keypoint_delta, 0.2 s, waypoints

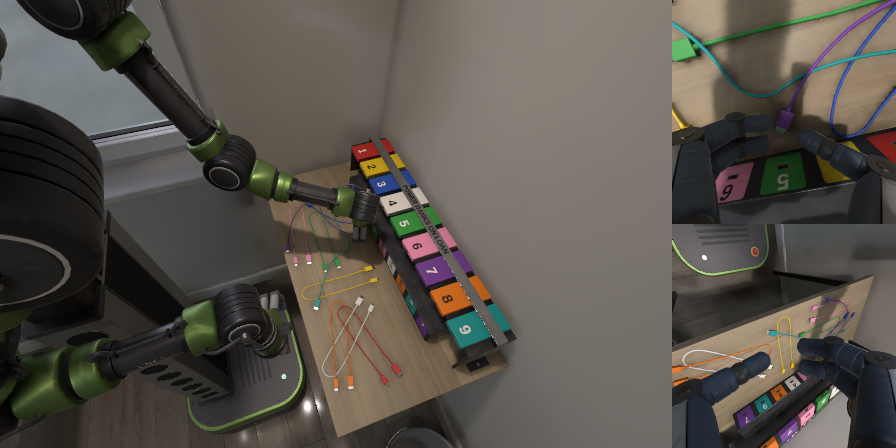R -118 733 255, 6 81 58, -27 -54 79, 25, tips 0 -22 130, 12 21 130, -12 21 130. L 81 879 587, 0 100 0, 3 0 100, 24, tips 0 21 129, 12 -20 130, -12 -20 131. Base. Camera 910, 1 82 58, 100 -1 0

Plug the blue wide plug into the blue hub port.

R500500500501503496499498504t500499500i500499500m500499500 L504529498502500506499500498t500500500i500501499m500500500 B500500500
